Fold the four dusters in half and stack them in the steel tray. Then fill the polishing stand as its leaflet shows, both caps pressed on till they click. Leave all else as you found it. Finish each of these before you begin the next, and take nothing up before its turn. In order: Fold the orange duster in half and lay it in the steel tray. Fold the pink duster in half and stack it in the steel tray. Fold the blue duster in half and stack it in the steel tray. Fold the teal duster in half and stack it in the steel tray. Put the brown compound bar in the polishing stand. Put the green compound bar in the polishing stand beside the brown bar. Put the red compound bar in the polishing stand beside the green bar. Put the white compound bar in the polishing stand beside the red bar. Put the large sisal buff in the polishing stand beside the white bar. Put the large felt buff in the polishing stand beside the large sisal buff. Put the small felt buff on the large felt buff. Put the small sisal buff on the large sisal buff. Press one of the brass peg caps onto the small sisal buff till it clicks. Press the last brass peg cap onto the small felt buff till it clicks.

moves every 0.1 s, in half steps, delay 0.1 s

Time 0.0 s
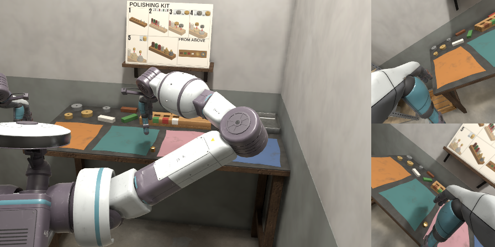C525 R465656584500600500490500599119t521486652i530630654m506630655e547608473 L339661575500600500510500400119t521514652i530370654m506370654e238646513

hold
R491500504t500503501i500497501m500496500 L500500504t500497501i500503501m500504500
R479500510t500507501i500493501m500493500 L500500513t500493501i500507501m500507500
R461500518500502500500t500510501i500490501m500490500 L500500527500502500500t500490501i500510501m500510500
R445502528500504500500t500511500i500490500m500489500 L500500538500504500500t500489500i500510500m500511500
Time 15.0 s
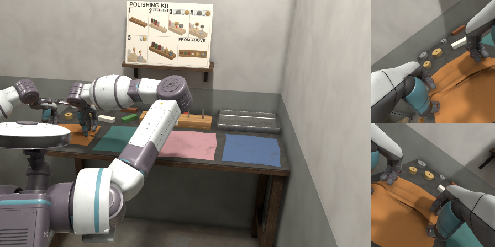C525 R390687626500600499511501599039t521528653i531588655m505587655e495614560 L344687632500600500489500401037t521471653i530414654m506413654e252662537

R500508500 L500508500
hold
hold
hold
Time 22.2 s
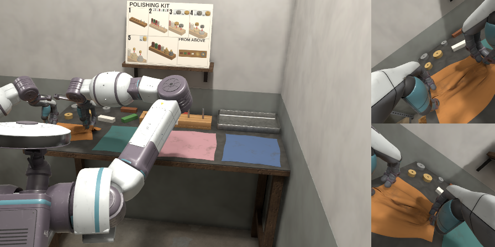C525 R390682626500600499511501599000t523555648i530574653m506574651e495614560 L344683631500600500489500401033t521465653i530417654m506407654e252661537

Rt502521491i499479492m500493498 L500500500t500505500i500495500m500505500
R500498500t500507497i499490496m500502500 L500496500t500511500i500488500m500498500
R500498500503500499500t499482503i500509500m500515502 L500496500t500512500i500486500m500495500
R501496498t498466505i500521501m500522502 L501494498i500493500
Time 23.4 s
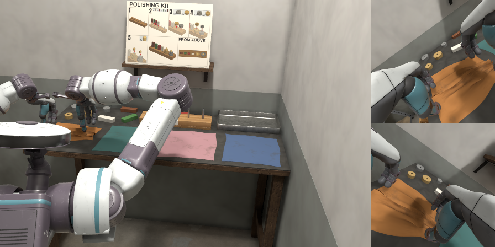C525 R390678625500600500511500599057t521519653i530597655m506597655e496612558 L344679627500600500489500401043t521474653i530410655m506410654e251660536

R499488493 L501492476
R499488493 L502494474
R499490493 L501494476
R499494493 L500496482
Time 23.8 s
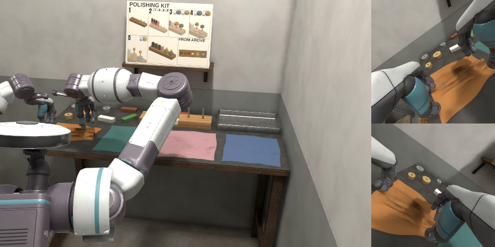C525 R390675624500600500511500599057t521519653i530597655m506597655e496610557 L344677622500600500489500401043t521474653i530410655m506410654e250659534

R500496496 L499498488e495494493
Le495492493
R500498500
hold
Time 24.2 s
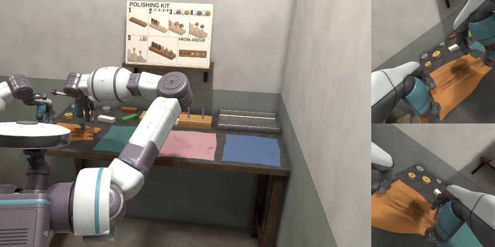C525 R390674622500600500511500599057t521519653i530597655m506597655e496610557 L344677619500600500489500401043t521474653i530410655m506410654e248658532

hold
R499502497t500504500i500498500m500497500 L499502497t500498500i500503500m500502500
R500506496t500508500i500494500m500494500 L499504493t500494500i500506500m500506500
R503510495t500511500i500491500m500491500 L498508490t500491500i500509500m500509500
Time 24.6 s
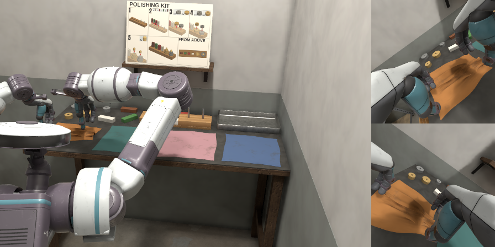C525 R390675622500600500511500599054t521521653i530596655m506595655e496609557 L344677618500600500489500401041t521473653i530412655m506411654e248658532

R504512493t500511500i500490500m500489500 L499510488t500489500i500511500m500510500
R505516491t500510500i500489500m500489500e508510502 L500512487t500490500i500511500m500511500
R505518491t500510500i500489500m500489499e507512504 L498514486t500490500i500506500m500511500
R504518493t500510500i500489500m500489499 L497514487t500492500i500506500m500505500
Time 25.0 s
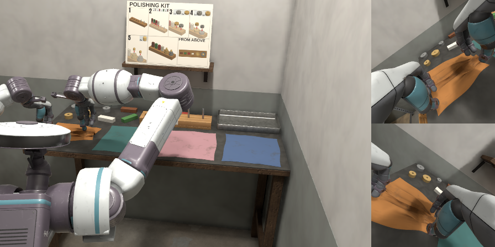C525 R390678620500600500511500599028t521534653i530583655m506582655e497610557 L344679616500600500489500401017t521461653i530424655m506424655e247659531

R501518494t500510500i500489500m500494500 L497514492t500497500i500504500m500504500
R500520496t500503500i500494500m500495500 L498514495t500501500i500502500m500501500
R501520498t500504500i500496500m500496500 L500516496t500494498i500506498m500504499
R501520498t501507498i500494498m500496499 L502516496t500499500i500501500m500501500
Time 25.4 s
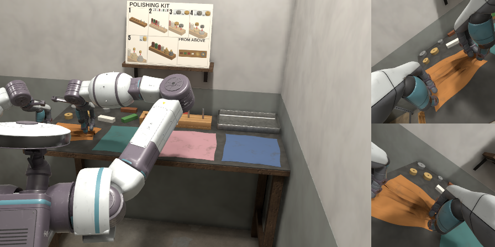C525 R390682619500600500511500599009t521543653i530572655m506573654e497612557 L343682614500600500489500401008t521457653i530429655m506429655e246661529

R499520497t500501500i500499500m500499500 L501518498t500497499i500503499m500501499
R499520497t500502499i500498499m500499500 L499518497t501493498i500505498m500502499
R500520500t500498501i500502501 L499518497t500501501i500499500m500499500
R500518500 L500514500
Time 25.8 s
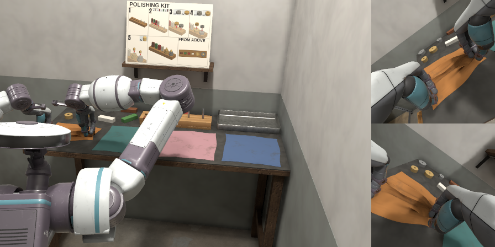C525 R390686619500600500511500599003t522546653i530569654m506571654e497613558 L343686613500600500489500401000t522451652i530434653m506431654e245663529

R500516500 L500512500
R500514500m500501501 L500510500
R500512500m500502501 L500508500
L500506500
